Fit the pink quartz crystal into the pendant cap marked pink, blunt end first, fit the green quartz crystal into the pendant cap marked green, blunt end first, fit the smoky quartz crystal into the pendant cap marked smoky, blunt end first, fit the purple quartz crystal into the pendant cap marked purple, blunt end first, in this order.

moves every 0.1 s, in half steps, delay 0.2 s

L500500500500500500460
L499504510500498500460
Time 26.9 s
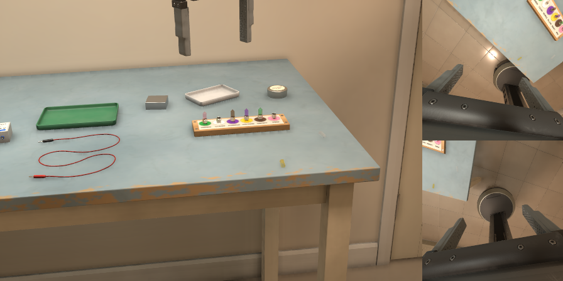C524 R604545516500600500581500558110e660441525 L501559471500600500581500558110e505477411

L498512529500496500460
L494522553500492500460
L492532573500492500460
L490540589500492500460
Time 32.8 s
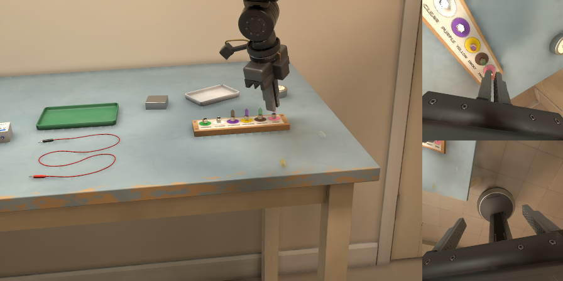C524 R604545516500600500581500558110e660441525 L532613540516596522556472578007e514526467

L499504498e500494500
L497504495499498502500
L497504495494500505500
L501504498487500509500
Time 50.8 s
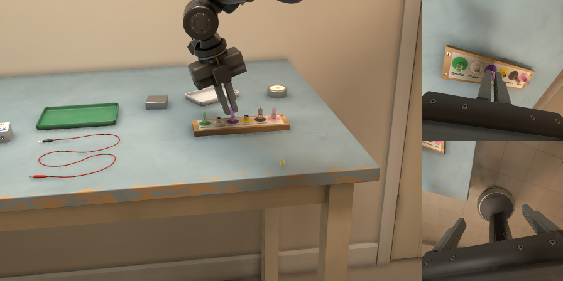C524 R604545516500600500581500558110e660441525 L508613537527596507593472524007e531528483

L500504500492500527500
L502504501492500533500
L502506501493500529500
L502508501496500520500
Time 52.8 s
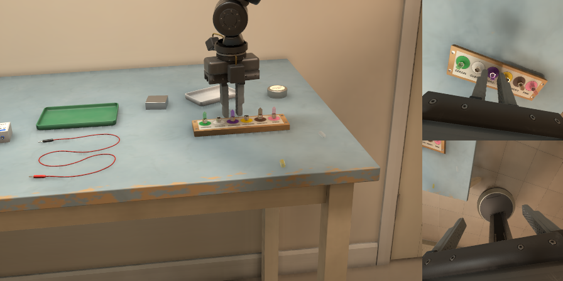C524 R604545516500600500581500558110e660441525 L509615538500600500597500525020e530525483

L508420494
L516408488
L527410479e471426466
L532422476e475428465
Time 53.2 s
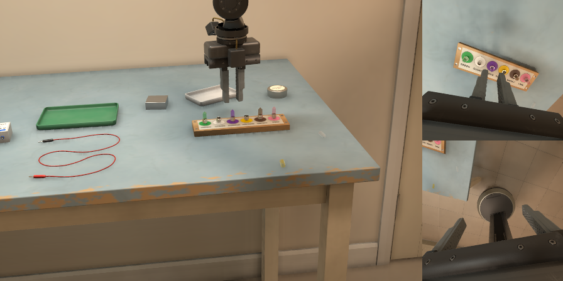C524 R604545516500600500581500558110e660441525 L509604537500600500597500525020e527517481

L530444478e482442469
L519472485e491470483
Le498486493
hold
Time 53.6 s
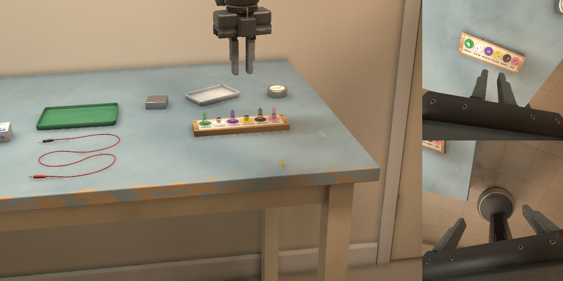C524 R604545516500600500581500558110e660441525 L515589533499600501597500524020e522503474

L500502500
hold
hold
hold
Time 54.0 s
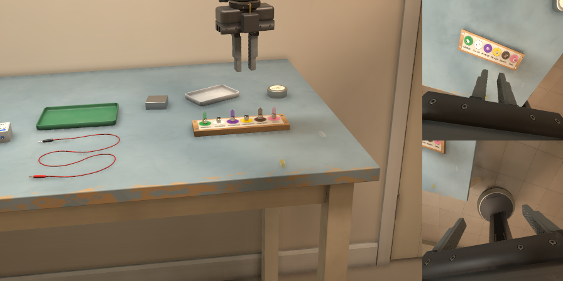C524 R604546516500600500581500558110e660441525 L516588533500600500597500525020e522502473

hold
hold
hold
hold
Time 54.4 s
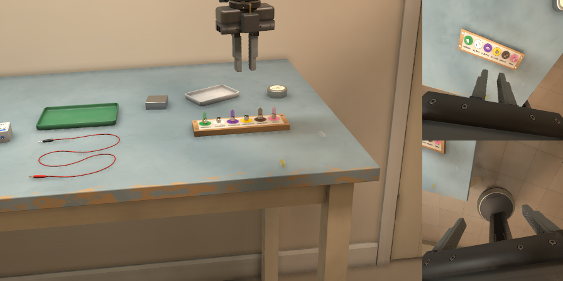C524 R604545516500600500581500558110e660441525 L516588532500600500597500525020e522502473

hold
hold
hold
hold
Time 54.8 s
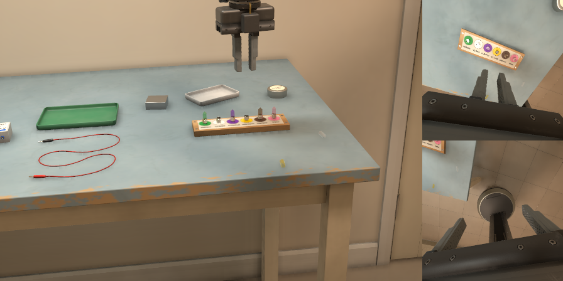C524 R604545516500600500581500558110e660441525 L516588532500600500597500525020e522502474

done
